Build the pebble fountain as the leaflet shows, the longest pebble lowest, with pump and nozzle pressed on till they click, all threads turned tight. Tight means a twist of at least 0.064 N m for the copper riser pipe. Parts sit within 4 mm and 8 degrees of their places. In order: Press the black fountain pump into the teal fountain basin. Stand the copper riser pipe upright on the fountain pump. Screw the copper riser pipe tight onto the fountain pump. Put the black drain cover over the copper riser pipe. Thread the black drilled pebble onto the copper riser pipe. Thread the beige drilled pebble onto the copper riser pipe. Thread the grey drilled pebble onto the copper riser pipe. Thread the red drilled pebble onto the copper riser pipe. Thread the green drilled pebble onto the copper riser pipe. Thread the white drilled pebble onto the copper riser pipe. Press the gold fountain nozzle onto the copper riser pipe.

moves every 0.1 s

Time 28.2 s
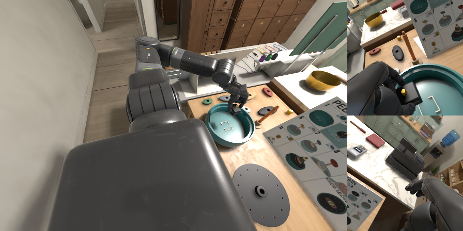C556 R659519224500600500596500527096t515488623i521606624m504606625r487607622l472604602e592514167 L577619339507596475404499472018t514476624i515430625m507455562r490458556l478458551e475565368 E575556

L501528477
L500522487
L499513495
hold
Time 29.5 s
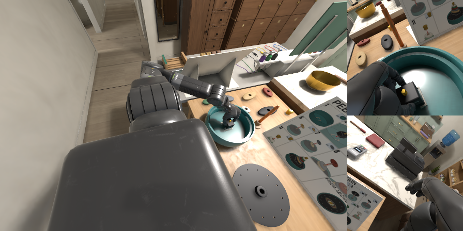C556 R659519224500600500596500527096t515488623i521606624m504606625r487607622l472604602e592514168 L578642333508597476404501471018t514476624i515430625m507455562r490458556l478458551e476586363 E575556

L499515498
L499512499
L499511499
L499515499
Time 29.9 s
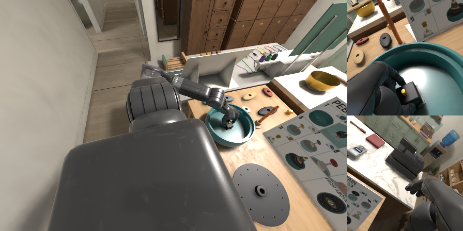C556 R659519224500600500596500527096t515488623i521606624m504606625r487607622l472604602e593514168 L579647333509597476404502471018t515476624i515431625m507455562r490458556l478458551e476589362 E575556

hold
L499514499
hold
hold
hold
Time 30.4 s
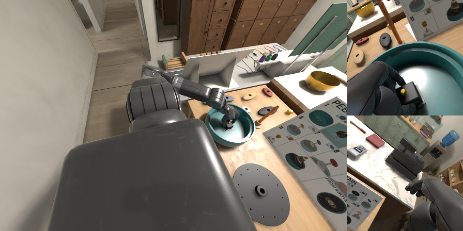C556 R659519224500600500596500527096t515488623i521606624m504606625r487607622l472604602e593515168 L579647333509597476404502471019t515477624i515431625m507455562r490458556l478458551e477589362 E575556

L499508499
L499503499
L499499499
L499496499
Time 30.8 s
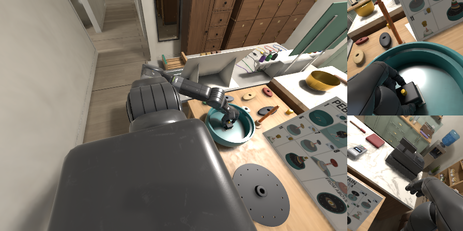C556 R659519224500600500596500527096t515488623i521606624m504606625r487607622l472604602e592514168 L578646333508597476404501471018t515476624i515430625m507455562r490458556l478458551e476589362 E575556

L499495499
hold
hold
L499497499t504467488i505533487r500499500
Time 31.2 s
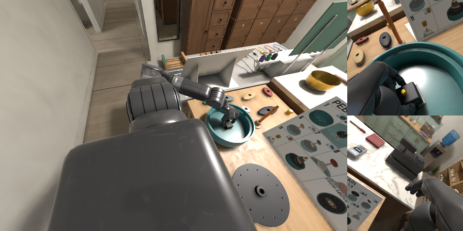C556 R659519224500600500596500527096t515488623i521606624m504606625r487607622l472604602e592514167 L577646333508597476404501471019t515476624i515430625m507455562r490458556l478458551e475589361 E575556

L499498499t501488498i501512498
Lt500501500i499500500r500501500
Lt499501500i498499500r500501500
Lt500502499i500499499
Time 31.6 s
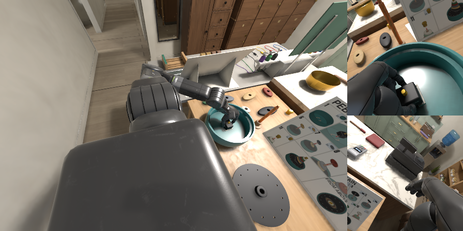C556 R659519224500600500596500527096t515488623i521606624m504606625r487607622l472604602e592514168 L578646333508597476404501471022t514479624i515428626m507455562r490458556l478458550e476589362 E575556

L499497499i500499499
L499488499t500506500i500495500m500500502r500500501l500501501
L500478499t500510500i500488500m500501506r500502503l500501503
L501471499m500502507r500501506l501503504
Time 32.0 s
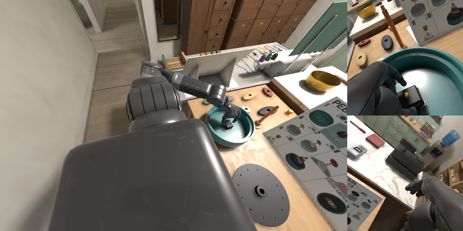C556 R659519224500600500596500527096t515488623i521606624m504606625r487607622l472604602e592514168 L578640333508597476404501471033t515486624i515419625m507456566r490459558l478459552e476586363 E575556

L503467499501500501500t500504500i500496500m500501507l501502505
L511460500502504501500i500501500m500500506r500500503l500501503
L521455501504509501500r500500502l500500502
L531456502506512502500r500500502l500500502
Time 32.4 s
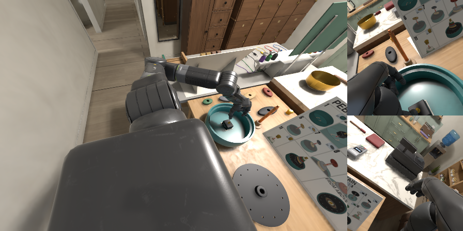C556 R659519224500600500596500527096t515488623i521606624m504606625r487607622l472604602e593514168 L584624334505598480402501478036t515488624i515418625m507457573r490460563l478461556e481582365 E575556

L538459501507513502500r500500502
L542463501507513501500r500500502l501500502
L544465501506514500500r500500502
L545468501506514500500m500500501l500500502
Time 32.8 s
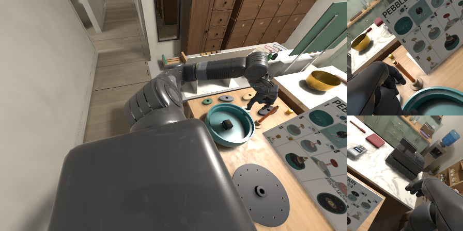C556 R659519224500600500596500527096t515488623i521606624m504606625r487607622l472604602e592514168 L601610335500599488400500498036t514488624i515418625m507457574r490460565l479461559e502588363 E575556

L546469501507514500500l500500501
L546473502507513499500
L545477502507512499500
L534490501506509499500
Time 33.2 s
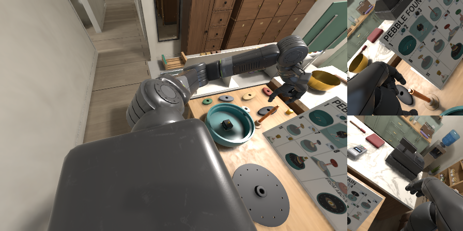C556 R658519224500600500596500527096t515488623i521606624m504606625r487607622l472604602e592514167 L619600336498600497401499516036t514488624i515418625m507457574r490459566l479461559e525584357 E575556

L522500500504506498500
L510503501502503498500
L502500500501501499500
L499499500
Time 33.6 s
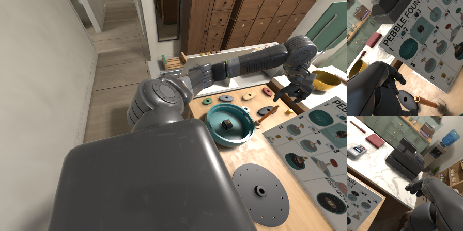C556 R658519223500600500596500527096t515488623i521606624m504606625r487607622l472604602e592514167 L624601337500600500402500520036t514488624i515418625m507457574r490459566l479461559e530584355 E575556

hold
hold
hold
hold
L498499500
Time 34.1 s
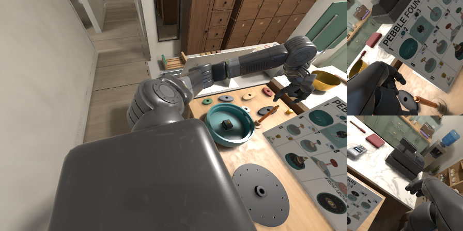C556 R658519224500600500596500527096t515488623i521606624m504606625r487607622l472604602e592514167 L624601337500600500402500520036t514488624i515418625m507457574r490459566l479461559e530584355 E575556

hold
hold
hold
L500508499
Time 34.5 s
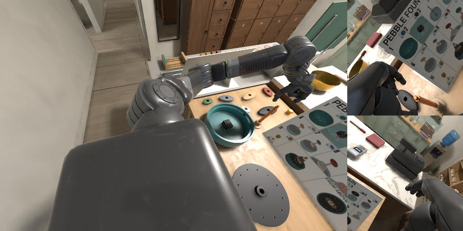C556 R658519224500600500596500527096t515488623i521606624m504606625r487607622l472604602e592514167 L623601337500600500402500520036t514488624i515418625m507457574r490459566l479461559e530584355 E575556

L500518499
L499523499
L498521499
L499518499
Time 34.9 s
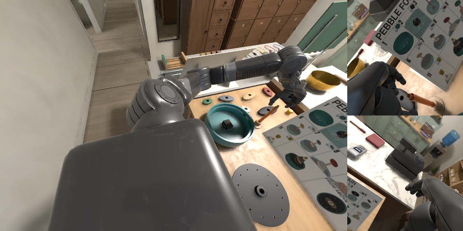C556 R658519224500600500596500527096t515488623i521606624m504606625r487607622l472604602e592514167 L623610337500600500402500520036t514488624i515418625m507457574r490459566l479461559e528587354 E575556

L499516499
L499509499
hold
hold
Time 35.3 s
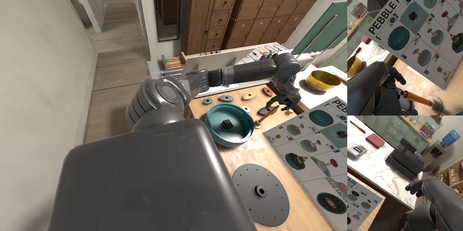C556 R658519224500600500596500527096t515488623i521606624m504606625r487607622l472604602e592514167 L624614337500600500402500520036t514488624i515418625m507457574r490459566l479461559e527589354 E575556

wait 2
Lt500497500i500503500
Lt500495500i500505500
L499498499i500505500
Lt500496500i500505500
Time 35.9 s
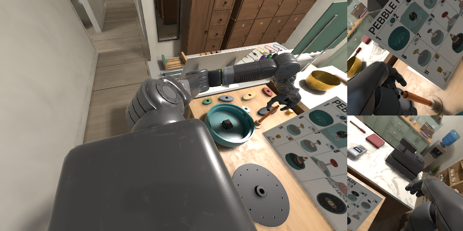C556 R658519224500600500596500527096t515488623i521606624m504606625r487607622l472604602e592514167 L623614337500600500402500520029t515484624i515423625m507457574r490459566l479461559e527589354 E575556

Lt500496500i500505500
Li500505500
Lt500497500i500505500
Lt500497500i500505500
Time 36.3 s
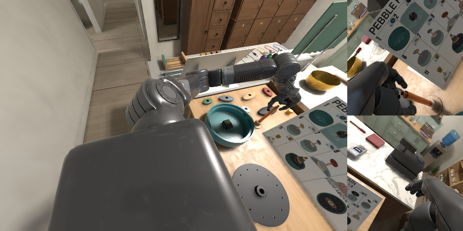C556 R658519224500600500596500527096t515488623i521606624m504606625r487607622l472604602e592514167 L623614337500600500402500520022t515480624i515429625m507457574r490459566l479461559e527589354 E575556

Lt500497500i500505500
Lt500497500i500505500
Lt500497500i500505500
Lt500496500i500505500
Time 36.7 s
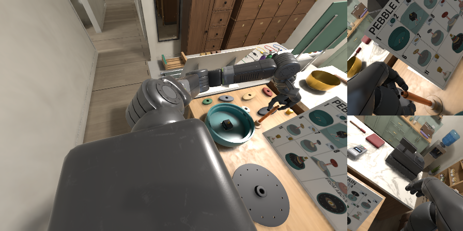C556 R658519224500600500596500527096t515488623i521606624m504606625r487607622l472604602e592514167 L623614337500600500402500520016t515477624i515435625m507457574r490459566l479461559e527589354 E575556

Li500505500
Lt500496500i501505500
Lt500496500i501505500
Li501505500
